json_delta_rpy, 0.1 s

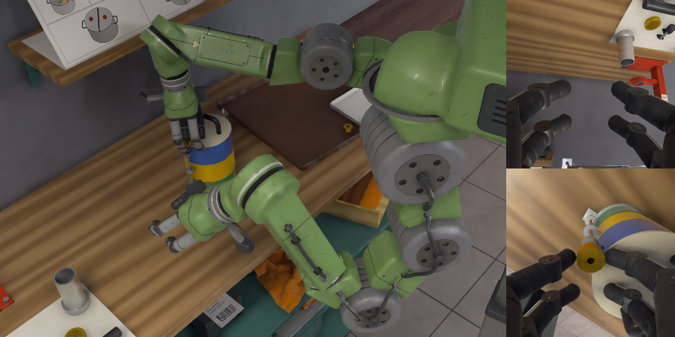R 606 58 189, -6 -5 -100, 56 -83 0, 24, tips 19 -20 146, 18 20 146, -18 20 146, -18 -19 146. L 421 322 276, 75 1 -67, -2 100 0, 35, tips 18 26 147, 18 -26 146, -18 -26 146, -18 26 146. Base. Camera -103 784 997, 45 -59 -67, -83 -56 -6

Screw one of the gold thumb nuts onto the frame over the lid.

{"right": {"grip": 0.04, "thumb": {"thumb_x": 0.0, "thumb_y": 2.2, "thumb_z": -1.2}, "index": {"index_x": 0.0, "index_y": -2.9, "index_z": -0.3}, "middle": {"middle_x": 0.0, "middle_y": -1.9, "middle_z": -1.3}, "ring": {"ring_x": 0.0, "ring_y": 2.3, "ring_z": -0.7}}, "left": {"grip": 0.29}}
